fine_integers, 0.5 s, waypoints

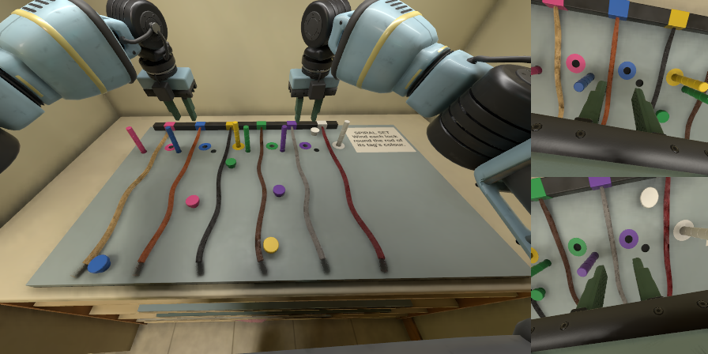R 695 -145 937, 12 -1 -99, 4 -100 1, 37. L 709 199 943, 21 -2 -98, -12 -99 0, 37. Base. Head -3 47. Camera 228 -4 1192, 68 -4 -73, -5 -100 0
69518,-14490,93685,31266,568,1805,3684,70936,19920,94306,31059,-1842,3371,3677,0,0,0,-523,8218

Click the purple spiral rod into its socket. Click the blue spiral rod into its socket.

68951,-8424,93765,31341,1064,2048,3684,70239,25963,93729,31216,-1381,2916,3677,2,-4,0,-540,8190
